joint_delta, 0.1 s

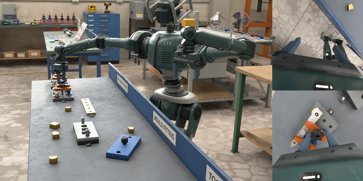R joints 81 82 -88 74 -89 83 -123, 406 -597 95, 1 0 -100, -91 -42 -1, 51. L joints 149 77 -125 118 -69 104 -140, 339 359 285, 0 0 -100, 0 -100 0, 110. Torso joints 451. Base. Camera 1629 1293 666, -69 -67 -27, -70 71 2

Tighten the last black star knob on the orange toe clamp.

R528500471498506501283500 L505498497499502500500500 T499 B500500500
